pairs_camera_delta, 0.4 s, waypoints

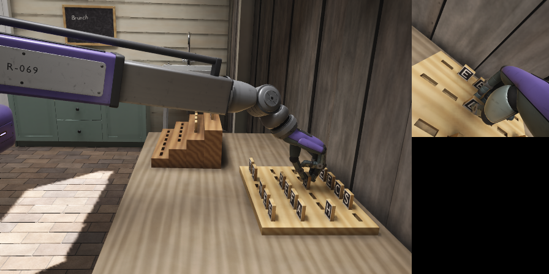R 256 95 852, 8 95 29, 100 -8 2, 4, tips 16 39 122, 22 59 122, 4 58 125, -9 31 78, -18 32 70. Base. Camera 382, 3 -96 -29

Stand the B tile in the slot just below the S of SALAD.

position x=+0 y=-18 z=-5 grip=-4 thumb thumb_x=+0 thumb_y=+10 thumb_z=-3 index index_x=+0 index_y=-3 index_z=-1 middle middle_x=+1 middle_y=-6 middle_z=-2 ring ring_x=+0 ring_y=+0 ring_z=-1 little little_x=+0 little_y=+0 little_z=+1 | base forward=+0 left=+0 turn_left=+0.0
